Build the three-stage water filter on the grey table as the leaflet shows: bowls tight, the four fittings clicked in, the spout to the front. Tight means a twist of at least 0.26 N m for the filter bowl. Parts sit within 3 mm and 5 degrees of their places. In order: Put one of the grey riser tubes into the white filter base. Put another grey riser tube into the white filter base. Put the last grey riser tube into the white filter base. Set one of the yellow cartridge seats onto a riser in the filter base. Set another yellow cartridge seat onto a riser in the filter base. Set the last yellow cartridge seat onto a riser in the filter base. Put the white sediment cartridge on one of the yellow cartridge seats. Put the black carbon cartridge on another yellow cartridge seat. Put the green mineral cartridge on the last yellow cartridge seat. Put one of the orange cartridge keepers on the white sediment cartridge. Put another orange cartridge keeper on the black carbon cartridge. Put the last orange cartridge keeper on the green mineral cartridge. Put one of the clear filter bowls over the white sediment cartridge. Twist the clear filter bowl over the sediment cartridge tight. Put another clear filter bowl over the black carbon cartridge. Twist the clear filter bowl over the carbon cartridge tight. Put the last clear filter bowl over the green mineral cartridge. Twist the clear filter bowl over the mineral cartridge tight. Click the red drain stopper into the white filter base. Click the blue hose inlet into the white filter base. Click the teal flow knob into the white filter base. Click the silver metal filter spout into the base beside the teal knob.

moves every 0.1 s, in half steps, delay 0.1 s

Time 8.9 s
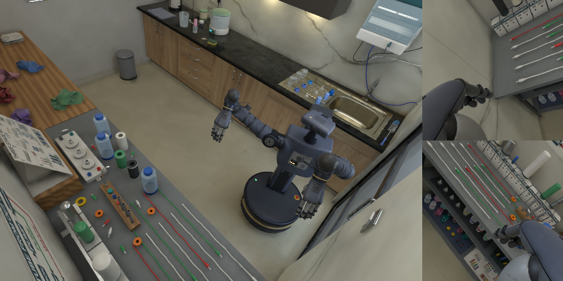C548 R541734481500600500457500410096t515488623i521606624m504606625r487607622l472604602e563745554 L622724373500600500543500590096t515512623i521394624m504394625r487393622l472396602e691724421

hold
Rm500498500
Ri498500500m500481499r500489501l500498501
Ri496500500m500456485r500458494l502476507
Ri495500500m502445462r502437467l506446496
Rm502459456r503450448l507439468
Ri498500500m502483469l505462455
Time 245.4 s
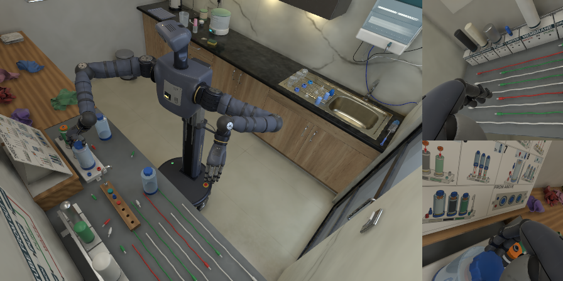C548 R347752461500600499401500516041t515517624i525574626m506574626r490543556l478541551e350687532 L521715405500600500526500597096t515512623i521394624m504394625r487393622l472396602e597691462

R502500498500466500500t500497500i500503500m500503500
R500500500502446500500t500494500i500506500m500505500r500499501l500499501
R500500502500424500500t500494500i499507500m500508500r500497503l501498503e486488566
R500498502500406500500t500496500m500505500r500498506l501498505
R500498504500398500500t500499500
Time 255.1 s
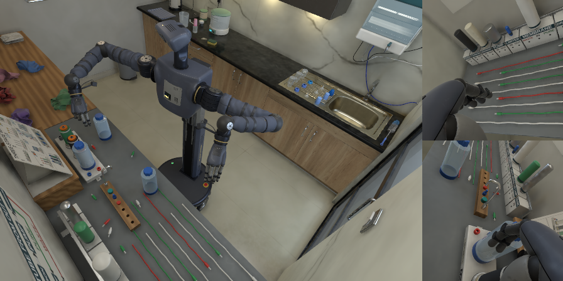C548 R348744501500600500546500411065t514507624i524587625m507587625r490540566l479539560e356687597 L521715405500600500526500597096t515512623i521394624m504394625r487393622l472396602e597691463

R506504538500464500500
R506504538500462500500
R506504536500462500500
R506504536502462500500
R506504536502462500500
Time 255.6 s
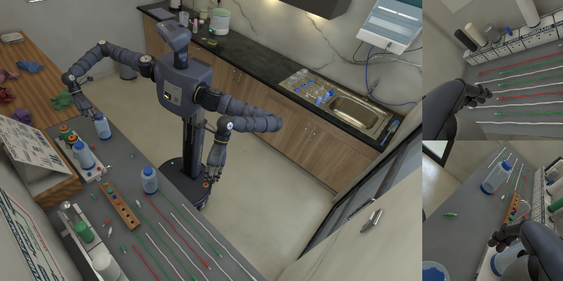C548 R350745513500600500577500436065t514507624i524587625m507587625r490540566l479539560e356687598 L521715405500600500526500597096t515512623i521394624m504394625r487393622l472396602e597691463

R508504536500462500500
R508504536500464500500
R508504536502464500500
R508506534502464500500
R508510530500466500500
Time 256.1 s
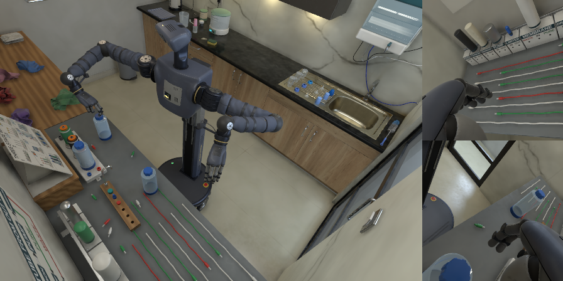C548 R352746522500600500593500464065t514507624i524587625m507587625r490540566l479539560e356687599 L521715405500600500526500597096t515512623i521394624m504394625r487393622l472396602e597691463

R506520524500476500500
R504530516502484500500
R502524508
hold
R500502500500500500500
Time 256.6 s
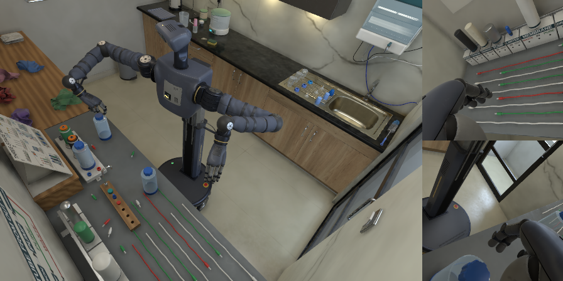C548 R353751527500600500598500480065t514507624i524587625m507587625r490540566l479539560e356687598 L521715405500600500526500597096t515512623i521394624m504394625r487393622l472396602e597691463

hold
hold
R496510500
R494522500
R494528500
R496528500500498500500
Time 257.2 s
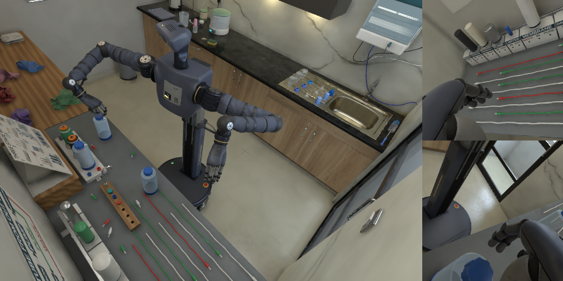C548 R352755527500600500598500480065t514507624i524587625m507587625r490540566l479539560e356688597 L521715405500600500526500597096t515512623i521394624m504394625r487393622l472396602e597691463

R498528502
R500526502
R500516500
R500506500
hold
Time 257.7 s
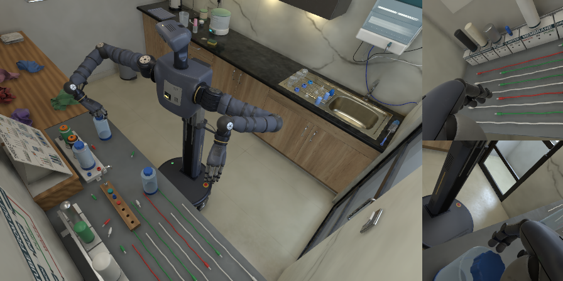C548 R351761527500600500598500481065t514507624i524587625m507587625r490540566l479539560e355689596 L521715405500600500526500597096t515512623i521394624m504394625r487393622l472396602e597691463

hold
Rt501505500i500496500m500497500
Rt501507500i500494500m500495500
hold
Rt500505500i500495500m500495500
Rt500504500i500495500m500495500
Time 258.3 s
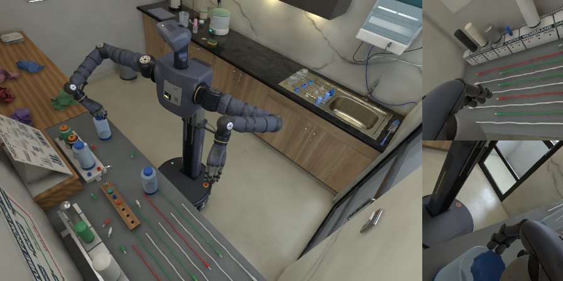C548 R351761527500600500598500481051t515514624i524580625m506581625r490540566l479539560e355689596 L521715405500600500526500597096t515512623i521394624m504394625r487393622l472396602e597691463

Rt500504500i500495500m500495500
Rt500504500i500495500m500495500
Ri500495500m500495500
Rt500499500i500496500m500495500
Rt500503500i500499500m500499500l500500499
Rt501513499i499496500m500496499r500500498l501501498
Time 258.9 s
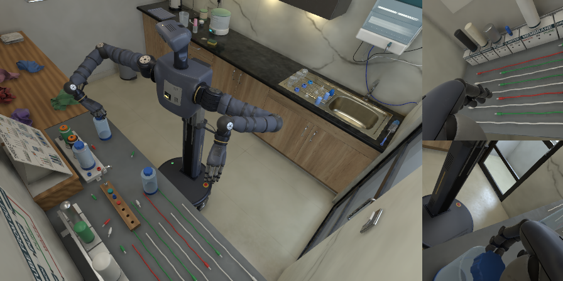C548 R352761527500600500598500481043t515516624i524574625m506574625r490540566l478539560e355689596 L521715405500600500526500597096t515512623i521394624m504394625r487393622l472396602e597691463

Rt502522496i499493498m500493497r500500497l501500497
R500498500t502523495i499490498m499490497r500500497l501500497
R500480500t501523495i499487498m499488497r500500497l501500497
R498458498i499487498r500500497
R494434488500506500500r500500497l500500498
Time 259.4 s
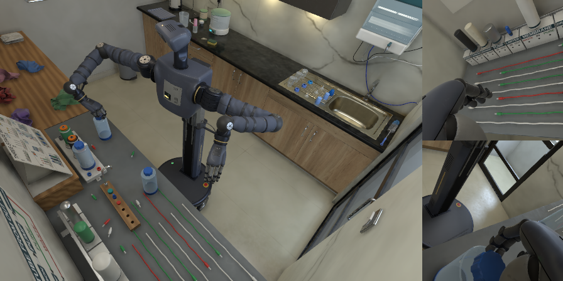C548 R351758527500600500598500481040t515519624i524573626m506574625r490540562l479539556e355688597 L521715405500600500526500597096t515512623i521394624m504394625r487393622l472396602e597691463

R486416476500514500500r500500497l500500498
R476412460500520500500
R468416448500526500500r500501497l500501498
R466418442500530500500
R468418440500530500500
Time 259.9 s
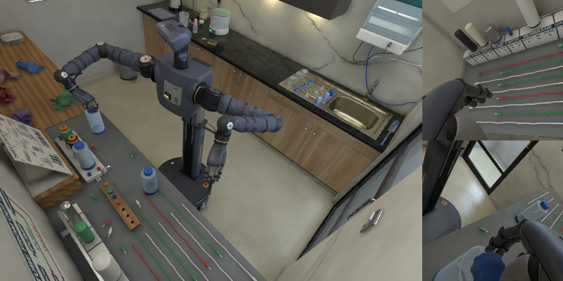C548 R345736517500600500593500464040t515519624i524573626m506574625r490541558l479540553e353687592 L521715405500600500526500597096t515512623i521394624m504394625r487393622l472396602e597691463

R468418440500528500500r499501499l500501499
R470420438500528500500
R470422436500530500500e484480450 Le500498500
R470426434500532502500r500501499l500501499
R468440430500532502500
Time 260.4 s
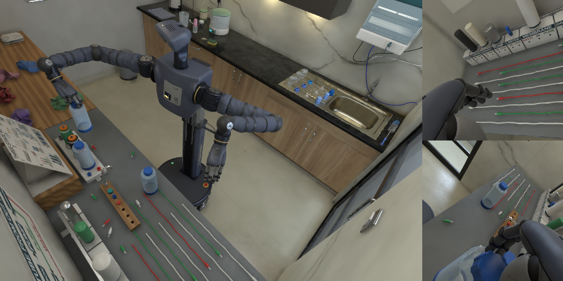C548 R336714500501600500579500439040t515519624i524573626m506574625r490542557l478541552e348683578 L521715405500600500526500597096t515512623i521394624m504394625r487393622l472396602e597690463

R470460426500534500500
R474476430498532502500
R478490442498526502500
R484508460500518502500
R490522476500512502500
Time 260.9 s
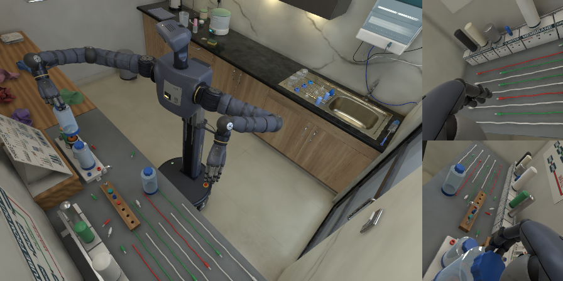C548 R329707481500600500558500419040t515519624i524573626m506574625r490542556l478542551e346681565 L521715405500600500526500597096t515512623i521394624m504394625r487393622l472396602e597690463

R496520490
hold
hold
hold
hold
